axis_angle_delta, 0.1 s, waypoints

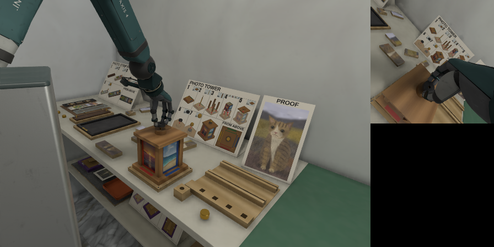R 314 -427 211, -1 4 -100, 46 -88 -4, 27, tips 15 24 124, 21 66 125, 4 67 125. Base. Camera -406 -129 535, 80 -45 -39, -47 -88 5

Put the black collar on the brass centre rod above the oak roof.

position: 0.0 0.0 -0.9; rotation: -0.82 -0.55 -0.15 0.8; gripper: 1.3; thumb: 0.0 1.0 -0.2; index: 0.0 -0.6 -0.2; middle: 0.0 -0.2 -0.1
